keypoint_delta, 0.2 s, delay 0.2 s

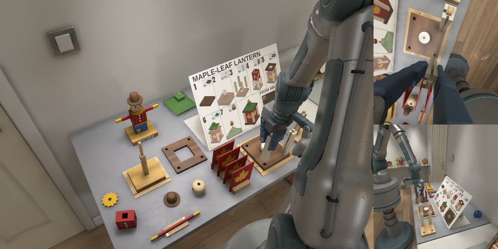R 274 705 564, 0 100 1, 51 1 -86, 19. Base. Camera 852, 0 73 68, 100 1 0

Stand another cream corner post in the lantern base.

R500503500505501491496501508 B500500500
